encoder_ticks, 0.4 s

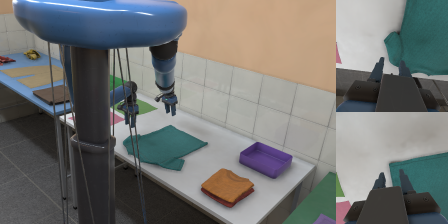R joints -16 43 35 -8 -69 44, 679 -78 112, 19 -8 -98, -44 -90 -1, 41. L joints -21 2 100 0 -101 -6, 422 85 112, 0 0 -100, -45 -89 0, 43. Torso joints 786. Base. Camera -1140 -636 953, 87 28 -40, 32 -94 5
1869,2540,2447,1955,1261,2553,41,1809,2065,3184,2046,897,1981,43,786,0,0,2048

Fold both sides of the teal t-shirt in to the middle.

1869,2537,2453,1955,1259,2553,41,1809,2065,3185,2046,897,1982,43,743,0,0,2048
